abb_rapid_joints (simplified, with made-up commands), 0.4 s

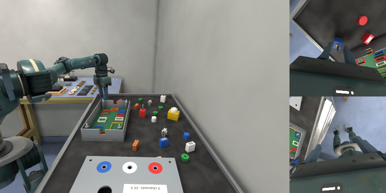R joints 127 7 -81 97 -52 97 -85, 284 51 1300, 0 0 -100, 0 -100 0, 110. L joints 90 146 -74 130 -80 102 -106, 81 514 1132, 0 1 -100, 100 -2 0, 38. Torso joints 494. Base. Camera 799 80 1457, -63 69 -37, 73 68 3
T_ROB_R: MoveAbsJ [126.9,6.7,-80.9,96.5,-51.7,97.1,-84.5], v10, fine, tool0;
T_ROB_R: g_MoveTo 110.0;
T_ROB_L: MoveAbsJ [90.3,146.0,-74.2,130.2,-80.2,102.3,-105.7], v10, fine, tool0;
T_ROB_L: g_MoveTo 38.5;
Set_torso [493.7];
Set_base [0.0,0.0,0.0];

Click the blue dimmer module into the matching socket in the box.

T_ROB_R: MoveAbsJ [127.0,6.6,-80.9,96.4,-51.7,97.1,-84.6], v10, fine, tool0;
T_ROB_L: MoveAbsJ [90.6,146.4,-76.6,130.7,-81.8,100.7,-106.0], v30, fine, tool0;
Set_base [-0.2,-0.2,0.0];
